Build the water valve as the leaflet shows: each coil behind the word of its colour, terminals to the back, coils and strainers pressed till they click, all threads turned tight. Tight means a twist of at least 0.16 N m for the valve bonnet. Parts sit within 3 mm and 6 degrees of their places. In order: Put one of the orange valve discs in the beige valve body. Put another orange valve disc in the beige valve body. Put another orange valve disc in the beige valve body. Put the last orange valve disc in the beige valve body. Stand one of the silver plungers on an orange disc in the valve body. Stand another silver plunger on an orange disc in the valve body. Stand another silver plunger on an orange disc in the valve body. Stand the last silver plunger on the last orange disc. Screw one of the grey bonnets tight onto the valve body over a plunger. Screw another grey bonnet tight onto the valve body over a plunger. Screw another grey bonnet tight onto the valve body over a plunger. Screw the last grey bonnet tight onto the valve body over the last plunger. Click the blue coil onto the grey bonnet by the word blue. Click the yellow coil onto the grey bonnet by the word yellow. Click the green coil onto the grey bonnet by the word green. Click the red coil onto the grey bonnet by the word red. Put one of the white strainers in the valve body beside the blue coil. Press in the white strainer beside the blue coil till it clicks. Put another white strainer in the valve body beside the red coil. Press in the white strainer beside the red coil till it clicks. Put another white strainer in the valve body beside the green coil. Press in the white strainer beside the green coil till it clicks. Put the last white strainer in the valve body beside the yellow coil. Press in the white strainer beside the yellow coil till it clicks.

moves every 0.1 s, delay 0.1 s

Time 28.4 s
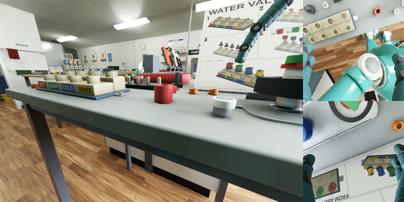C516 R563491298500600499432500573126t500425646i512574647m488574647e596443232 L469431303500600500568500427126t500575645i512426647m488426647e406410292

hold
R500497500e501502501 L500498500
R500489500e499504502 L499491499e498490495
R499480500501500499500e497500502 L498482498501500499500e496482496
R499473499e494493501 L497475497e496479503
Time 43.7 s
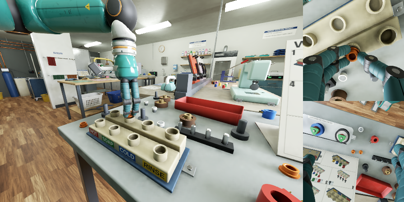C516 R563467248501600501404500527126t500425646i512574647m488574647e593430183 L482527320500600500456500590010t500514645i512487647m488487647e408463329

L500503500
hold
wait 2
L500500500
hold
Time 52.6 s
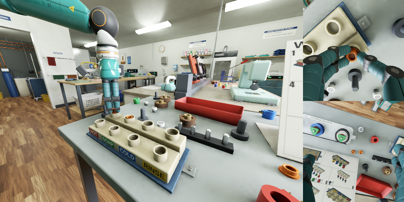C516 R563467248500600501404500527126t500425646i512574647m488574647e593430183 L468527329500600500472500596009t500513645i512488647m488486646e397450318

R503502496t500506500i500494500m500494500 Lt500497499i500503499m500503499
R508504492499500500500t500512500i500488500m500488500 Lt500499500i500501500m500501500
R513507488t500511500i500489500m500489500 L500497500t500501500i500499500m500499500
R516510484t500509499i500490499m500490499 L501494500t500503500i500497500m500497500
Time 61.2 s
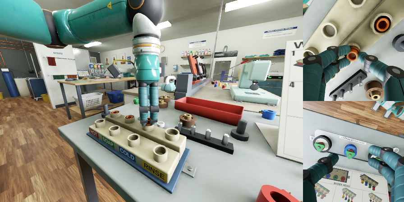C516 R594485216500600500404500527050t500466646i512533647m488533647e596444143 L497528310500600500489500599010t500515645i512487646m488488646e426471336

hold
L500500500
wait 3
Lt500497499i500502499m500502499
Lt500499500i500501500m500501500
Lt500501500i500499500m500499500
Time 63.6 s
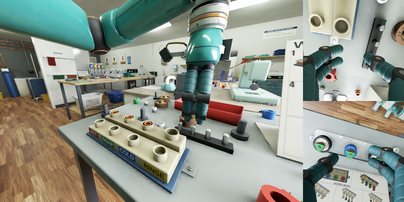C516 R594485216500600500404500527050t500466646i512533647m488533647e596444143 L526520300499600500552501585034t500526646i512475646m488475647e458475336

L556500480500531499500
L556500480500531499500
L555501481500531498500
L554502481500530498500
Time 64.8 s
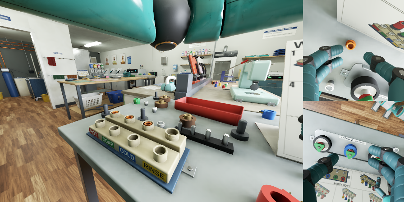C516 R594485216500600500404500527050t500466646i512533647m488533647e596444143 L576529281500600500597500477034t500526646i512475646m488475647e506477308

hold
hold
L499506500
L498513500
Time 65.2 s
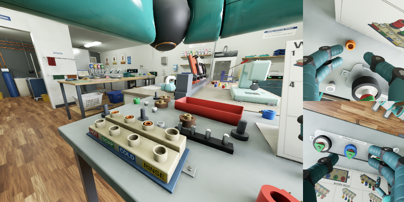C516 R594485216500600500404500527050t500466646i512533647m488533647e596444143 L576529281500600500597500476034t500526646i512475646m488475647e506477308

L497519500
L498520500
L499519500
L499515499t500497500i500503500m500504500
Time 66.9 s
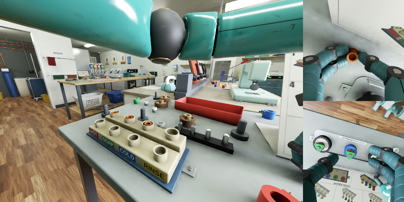C516 R594485216500600500404500527050t500466646i512533647m488533647e596444143 L575541281500600500597500476015t500516645i512484646m488484647e505483309

Lt500499500i500499500m500501500
Lt500496499i500502500m500503499
Lt500495498i500501499m500504499
L500499500t500496499m500503499
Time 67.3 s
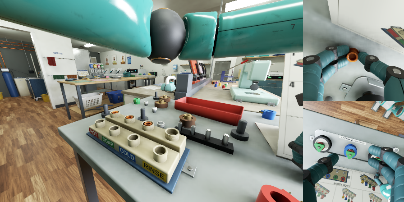C516 R594485216500600500404500527050t500466646i512533647m488533647e596444143 L575541281500600500597500476013t500515645i512485646m488485647e505483309

L500495500i500503499
L500490500500501500500
L500480500500506500500m500503499
L498471501500513500500
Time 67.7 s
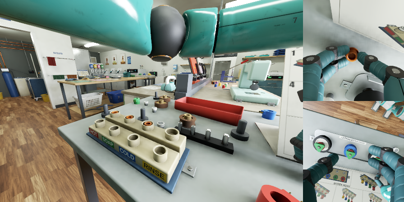C516 R594485216500600500404500527050t500466646i512533647m488533647e596444143 L575538281500600500597500474012t500514645i512485646m488485646e505482309

L489463504500519500500
L477460507500524500500
L462468510500526500500
L450481514500525500500t500496498
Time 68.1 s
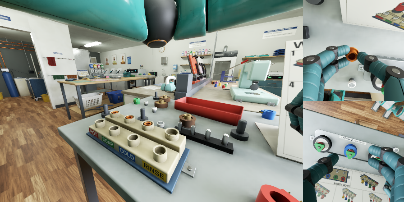C516 R594485216500600500404500527050t500466646i512533647m488533647e596444143 L568522283500600500584500446011t500514645i512486646m488486646e502474313

L444492516500525500500i500503499m500503499
L442498516500526500500t500495498
L442500516500526500500t500496499
L442501516500526501500m500504499
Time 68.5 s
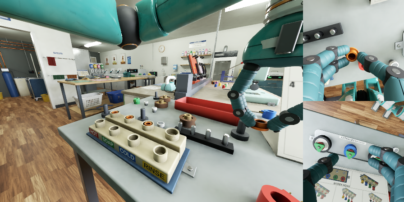C516 R594485216500600500404500527050t500466646i512533647m488533647e596444143 L544519290501600500558500419011t500514645i512486646m488486646e483473327

L444501515500525501500
L447501515500525501500
L455500513500526500500
L466500509500525500500
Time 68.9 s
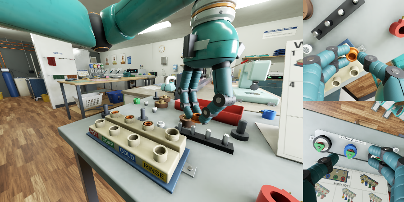C516 R594485216500600500404500527050t500466646i512533647m488533647e596444143 L523519296500600500528500404011t500514645i512486646m488486646e460473336

L477501506500521501500
L485501504500516501500
L493500503500509501500
hold
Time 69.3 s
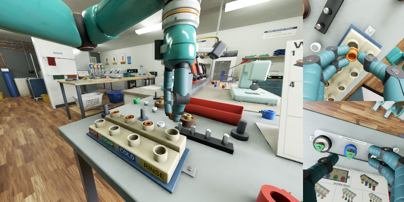C516 R594485216500600500404500527050t500466646i512533647m488533647e596444143 L511519300500600500494500400011t500514645i512486646m488486646e447472338

hold
hold
L500506499
L500512499
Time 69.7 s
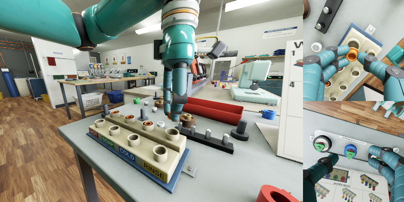C516 R594485216500600500404500527050t500466646i512533647m488533647e596444143 L511519300500600500494500400011t500514645i512486646m488486646e447472338

L500514499
L500513499
L500511500
L500508500
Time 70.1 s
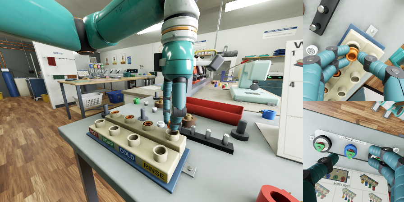C516 R594485216500600500404500527050t500466646i512533647m488533647e596444143 L511525299499600500494500400011t500514645i512486646m488486646e447475338

L501505500
L500504500
L500503500
L500503500
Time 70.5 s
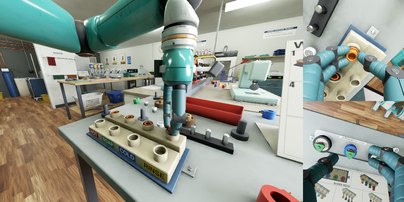C516 R594485216500600500404500527050t500466646i512533647m488533647e596444143 L511527299500600500494500400011t500514645i512486646m488486646e447476338

hold
hold
L500500500
hold
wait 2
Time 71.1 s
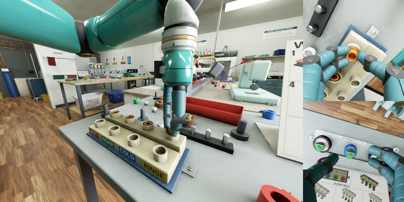C516 R594485216500600500404500527050t500466646i512533647m488533647e596444143 L511527299500600500494500400011t500514645i512486646m488486646e447476338

Lt500497499m500502500
Lt500499500i500501500m500501500
Lt500501500i500499500m500499500
Lt500503500i500497500m500497500
Li500497500
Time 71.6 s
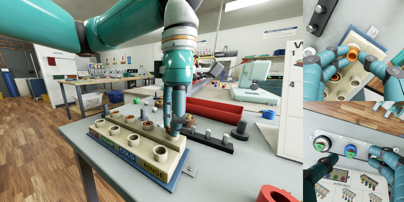C516 R594485216500600500404500527050t500466646i512533647m488533647e596444143 L511527299500600500494500400012t500515646i512485646m488486646e447476338

Lm500497500
Li500499500
Lm500498500
L500499500t500501500m500498500
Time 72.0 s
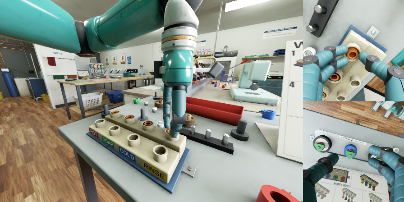C516 R594485216500600500404500527050t500466646i512533647m488533647e596444143 L511527299500600500494500400017t500517645i512483646m488483646e447476338

L500496500m500498500
L502494503t500502500m500499500
L506495511i500499500
L510496520
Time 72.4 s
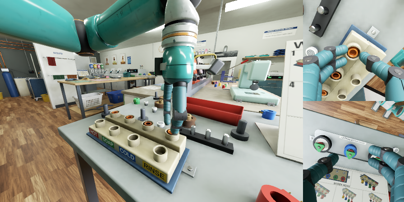C516 R594485216500600500404500527050t500466646i512533647m488533647e596444143 L512526301500600500494500400019t500519645i512483646m488482646e447476338

L515498529
L517499532
L515500528
L511500521
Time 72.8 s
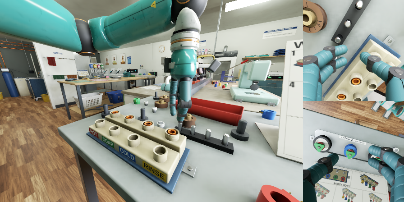C516 R594485216500600500404500527050t500466646i512533647m488533647e596444143 L517525311499600500494500400020t500519645i512482646m488482646e448475337

L508500514
L505500509
hold
hold
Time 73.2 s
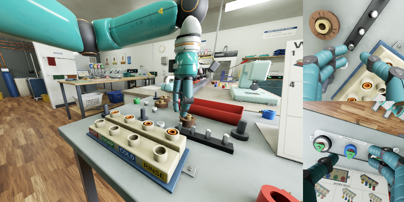C516 R594485216500600500404500527050t500466646i512533647m488533647e596444143 L521525318499600500494500400020t500519645i512482646m488482646e449476337

hold
L500506500500500499500
L500512499
L499516499
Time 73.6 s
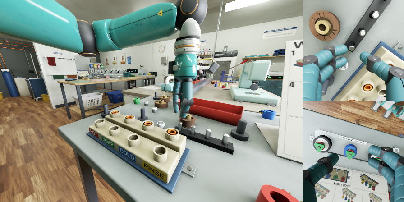C516 R594485216500600500404500527050t500466646i512533647m488533647e596444143 L521527318500600500494500400020t500519645i512482646m488482646e449476337

L499518500
L500517500
L500513499t500498500i500502500m500502500
L500509500t500497499
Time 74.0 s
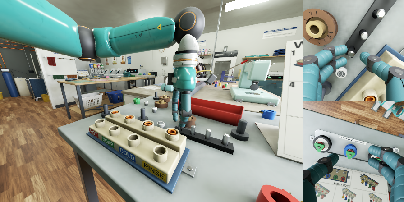C516 R594485216500600500404500527050t500466646i512533647m488533647e596444143 L521533318500600500494500400020t500519645i512482646m488482646e448480337

L500506500t500498500
Lt500498500
Lt500500501
Lt500498500i500502500m500502500
Lt500501500i500500501m500501500
Lt500496500i500503501m500503501
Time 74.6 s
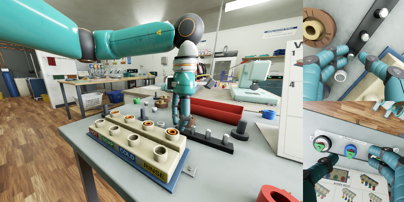C516 R594485216500600500404500527050t500466646i512533647m488533647e596444143 L521536318500600500494500400014t500516645i512484646m488484646e448481337

Lt500495500i500504500m500504500
Li500506500m500504500
Lt500495500i500506500m500505500
Lt500495500i500505500m500505500
Lt500495500m500505500
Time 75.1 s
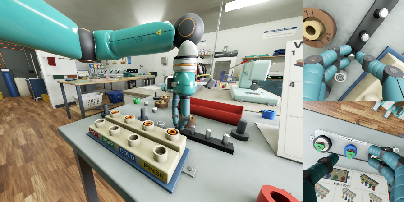C516 R594485216500600500404500527050t500466646i512533647m488533647e596444143 L521536318500600500494500400006t500512645i512488647m488488646e448481337

Lt500501500i500501499m500505500
Lt500498499i500503499m500501499
Lt500495498i500505498m500503498
hold
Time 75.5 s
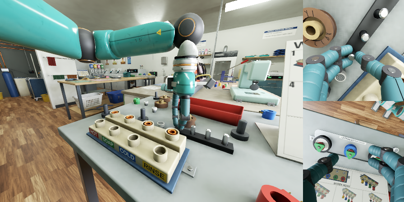C516 R594485216500600500404500527050t500466646i512533647m488533647e596444143 L521536318500600500494500400002t500510646i512490647m488492647e448481337

hold
L500498500
L500494500
L500490500
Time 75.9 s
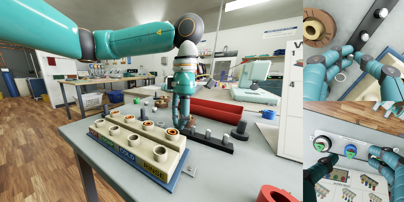C516 R594485216500600500404500527050t500466646i512533647m488533647e596444143 L521536318500600500494500400000t500509646i512491647m488491647e448481337

L500486500
L498479500
L495473501
L484469503
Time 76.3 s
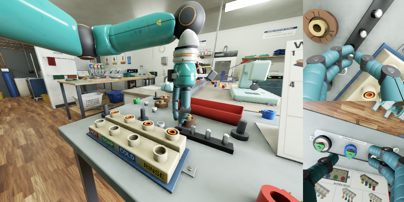C516 R594485216500600500404500527050t500466646i512533647m488533647e596444143 L521529318500600500494500400000t500509646i512491647m488491646e448478337

L472469505
L459476508
L449487510
L445496510500500501500
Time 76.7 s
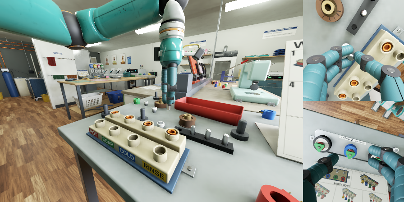C516 R594485216500600500404500527050t500466646i512533647m488533647e596444143 L509517320501600500494500400000t500509646i512491647m488491646e436470337

L446499510
L448500510
L450499510
L458499508
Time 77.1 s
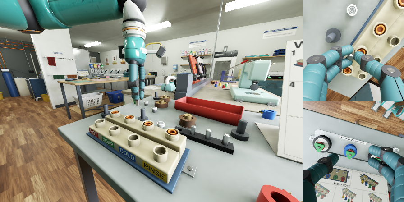C516 R594485216500600500404500527050t500466646i512533647m488533647e596444143 L486516325500600500494500400000t500509646i512491647m488491646e411460330

L467499507
L477500505
L485500503
L494500502501500500500
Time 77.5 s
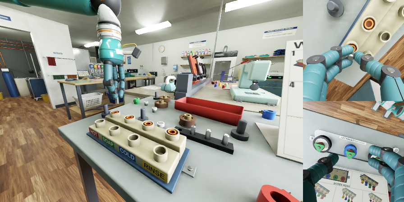C516 R594485216500600500404500527050t500466646i512533647m488533647e596444143 L471516328500600499494499400000t500509646i512491647m488491646e397448318

L498500500
L500500500
hold
hold
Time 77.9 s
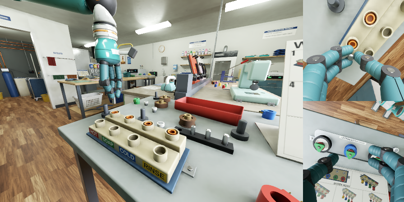C516 R594485216500600500404500527050t500466646i512533647m488533647e596444143 L469516328500600500494500400000t500509646i512491647m488491646e395447316

hold
L499506499
L499511499
L499513499
L500512499
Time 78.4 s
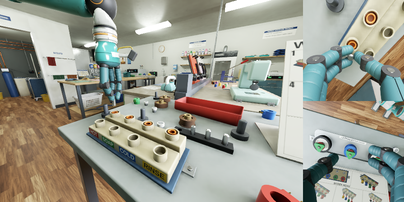C516 R594485216500600500404500527050t500466646i512533647m488533647e596444143 L469518328500600500494500400000t500509646i512491647m488491646e396447316

L500510500
L500507500
L500505500
L500504500
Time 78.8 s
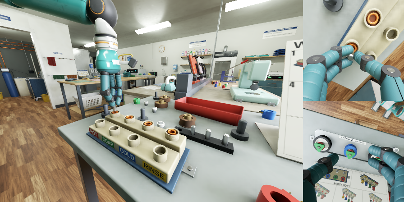C516 R594485216500600500404500527050t500466646i512533647m488533647e596444143 L469522328500600500494500400000t500509646i512491647m488491646e396448317

L500504500
L500505500
L500504500
L500503500
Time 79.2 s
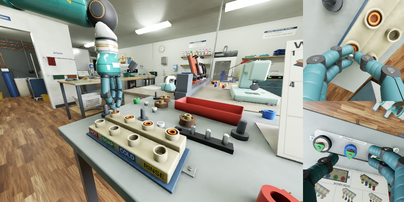C516 R594485216500600500404500527050t500466646i512533647m488533647e596444143 L469524328500600500494500400000t500509646i512491647m488491646e396449318

hold
hold
hold
L500501500
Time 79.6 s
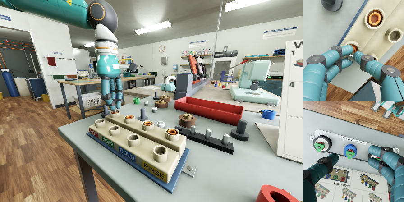C516 R594485216500600500404500527050t500466646i512533647m488533647e596444143 L469525328500600500494500400000t500509646i512492647m488491646e396449318

L500503500t500499499i500501499m500500499
Lt500505500i500495500m500495500
L500503500t500510500i500491500m500491500
L500503500t500510500i500490500m500491501
hold
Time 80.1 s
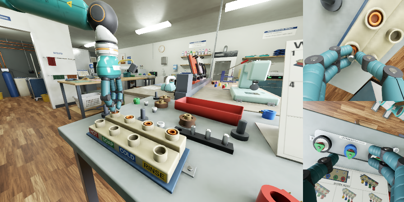C516 R594485216500600500404500527050t500466646i512533647m488533647e596444143 L469526328500600500494500400008t500513646i512488646m488488646e396449318

L500496500
L500490500
L500483500
L502480499
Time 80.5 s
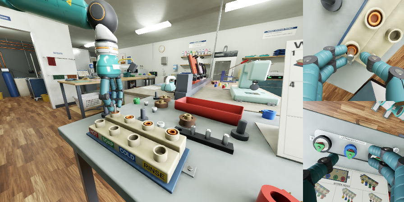C516 R594485216500600500404500527050t500466646i512533647m488533647e596444143 L469525328500600500494500400020t500519646i512482646m488482647e396449318

L512486497
L525495494
Re500500501 L538501491e533530531
L547501488499500500500
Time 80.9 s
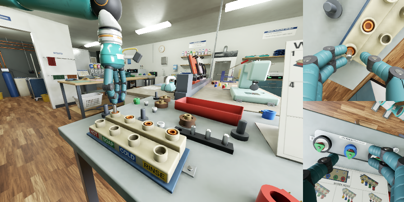C516 R594485216500600500404500527050t500466646i512533647m488533647e596444143 L474519326500600500494500400021t500520646i512481646m488482647e400452321

L553500486
L555501486
L556500485
L556500485
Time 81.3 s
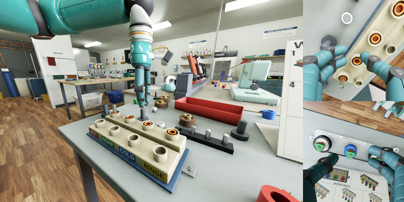C516 R594485216500600500404500527050t500466646i512533647m488533647e596444143 L496519321500600500494500400021t500520646i512481646m488482647e422467335

L554502486
L551504487
L542508489
L531512492
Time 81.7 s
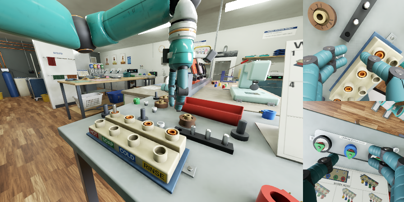C516 R594485216500600500404500527050t500466646i512533647m488533647e596444143 L519519314500600500494500400021t500520646i512481646m488482647e449474337

L517513495
L508512498
L502507500
hold
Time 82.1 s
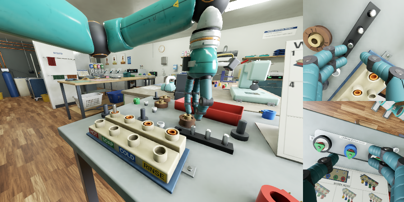C516 R594485216500600500404500527050t500466646i512533647m488533647e596444143 L529525312500600500493500400021t500520646i512481646m488482647e458478336

hold
L500505500
L500511501
L500516501
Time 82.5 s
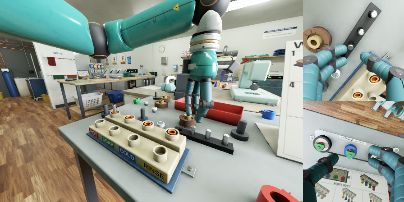C516 R594485216500600500404500527050t500466646i512533647m488533647e596444143 L529525312500600500493500400021t500520646i512481646m488482647e458478336

L500518501
L500517501
L500513500t500498500i500503500m500502500
L500509500t500496499i500502500m500503499
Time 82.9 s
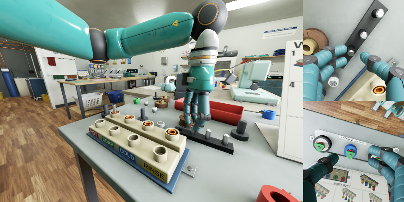C516 R594485216500600500404500527050t500466646i512533647m488533647e596444143 L529533312500600500493500400021t500520646i512481646m488482647e458482336

L500506500t500498500i500502500m500502500
Lt500497499m500502499
Lt500501500i500499500m500499500
L500500500t500501500i500501500m500500501
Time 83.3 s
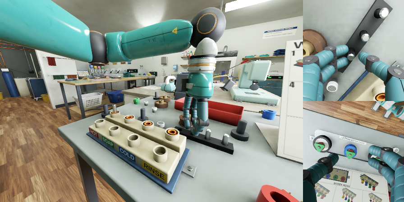C516 R594485216500600500404500527050t500466646i512533647m488533647e596444143 L529536312500600500493500400016t500517645i512484646m488484647e457483336

Lt500501501m500500501
Lt500497500i500503500m500503500
Lt500496500i500504500m500506499
Lt500495500i500504500
Lt500496500i500504500m500505500
Lt500496500i500504500m500504500
Lt500495500i500504500m500504500
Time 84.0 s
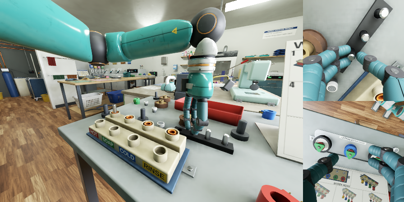C516 R594485216500600500404500527050t500466646i512533647m488533647e596444143 L529536312500600500493500400007t500512645i512488646m488489646e457483336

Li500505500m500505500
Lt500501500i500499500m500505500
Lt500497499i500502499m500501499
Lt500496498i500503498
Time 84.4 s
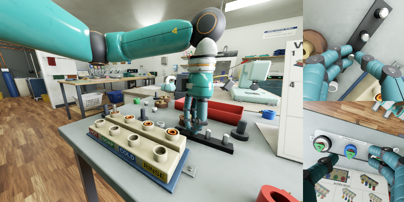C516 R594485216500600500404500527050t500466646i512533647m488533647e596444143 L529536312500600500493500400002t500510646i512490647m488493647e457483336

Lt500495498i500504499m500500499
L500497500
L500494500m500502500
L500490500
